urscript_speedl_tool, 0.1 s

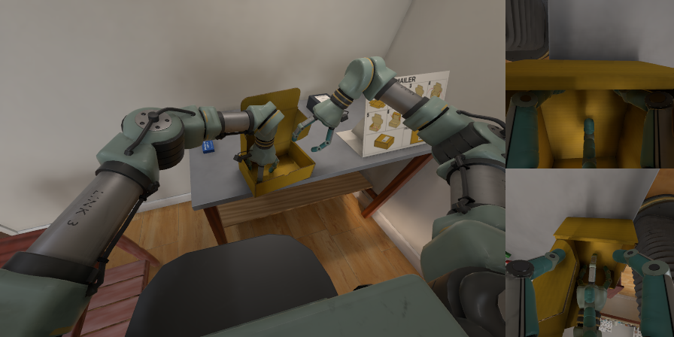R 183 367 485, -46 89 1, -11 -5 -99, 79, tips 0 -49 146, 40 23 146, -40 23 146. L 27 484 430, -5 100 4, -82 -7 57, 77, tips 0 47 146, 41 -23 146, -40 -24 147. Base. Camera 504, 0 73 68, 100 0 0

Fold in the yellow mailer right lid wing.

speedl(in_tool([-0.092, 0.045, 0.045, -0.09, -0.32, 0.11]), a=5) # right
rq_move(119) # right
set_thumb([0.000, 0.000, 0.000]) # right
set_index([0.000, 0.000, 0.000]) # right
set_middle([0.000, 0.000, 0.000]) # right
speedl(in_tool([0.002, 0.003, 0.000, 0.00, 0.00, 0.00]), a=5) # left
rq_move(114) # left
set_thumb([0.000, 0.000, 0.000]) # left
set_index([0.000, -0.010, -0.010]) # left
set_middle([0.000, 0.000, 0.000]) # left
set_base([0.000, 0.000, 0.00])
